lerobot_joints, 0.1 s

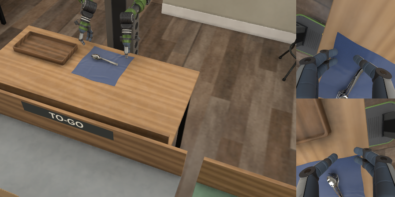R joints -41 -10 116 -30 -78 -133, 388 -27 62, 1 -1 -100, -99 13 -1, 36, tips 0 -27 145, 12 27 147, -12 26 147. L joints 6 -22 124 -12 -63 -162, 384 270 51, 0 0 -100, 93 37 0, 35, tips 0 26 145, 12 -26 147, -12 -25 146. Torso joints 661. Base. Camera 1842 950 1347, -64 -23 -73, -37 93 4
{"right_j1.pos": -41.0, "right_j2.pos": -9.9, "right_j3.pos": 115.8, "right_j4.pos": -30.1, "right_j5.pos": -78.4, "right_j6.pos": -133.0, "right_grip.pos": 29, "right_thumb_x.pos": 0.0, "right_thumb_y.pos": -26.8, "right_thumb_z.pos": 145.5, "right_index_x.pos": 11.5, "right_index_y.pos": 26.7, "right_index_z.pos": 146.8, "right_middle_x.pos": -11.5, "right_middle_y.pos": 26.4, "right_middle_z.pos": 146.6, "left_j1.pos": 5.5, "left_j2.pos": -21.8, "left_j3.pos": 123.6, "left_j4.pos": -11.6, "left_j5.pos": -63.4, "left_j6.pos": -162.3, "left_grip.pos": 28, "left_thumb_x.pos": 0.0, "left_thumb_y.pos": 26.2, "left_thumb_z.pos": 145.4, "left_index_x.pos": 11.5, "left_index_y.pos": -26.1, "left_index_z.pos": 146.6, "left_middle_x.pos": -11.5, "left_middle_y.pos": -25.5, "left_middle_z.pos": 146.3, "t1.pos": 661.4, "forward.pos": 0.0, "left.pos": 0.0, "turn_left.pos": 0.0}

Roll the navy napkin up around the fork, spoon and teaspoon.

{"right_j1.pos": -47.2, "right_j2.pos": -6.2, "right_j3.pos": 109.9, "right_j4.pos": -29.4, "right_j5.pos": -76.4, "right_j6.pos": -132.3, "right_grip.pos": 27, "right_thumb_x.pos": 0.0, "right_thumb_y.pos": -25.7, "right_thumb_z.pos": 145.4, "right_index_x.pos": 11.5, "right_index_y.pos": 25.7, "right_index_z.pos": 146.7, "right_middle_x.pos": -11.5, "right_middle_y.pos": 25.3, "right_middle_z.pos": 146.5, "left_j1.pos": 6.3, "left_j2.pos": -22.7, "left_j3.pos": 121.2, "left_j4.pos": -10.6, "left_j5.pos": -60.5, "left_j6.pos": -163.0, "left_grip.pos": 20, "left_thumb_x.pos": 0.0, "left_thumb_y.pos": 21.7, "left_thumb_z.pos": 143.8, "left_index_x.pos": 11.5, "left_index_y.pos": -22.7, "left_index_z.pos": 145.5, "left_middle_x.pos": -11.5, "left_middle_y.pos": -22.6, "left_middle_z.pos": 146.2, "t1.pos": 661.3, "forward.pos": 0.0, "left.pos": 0.1, "turn_left.pos": 0.0}
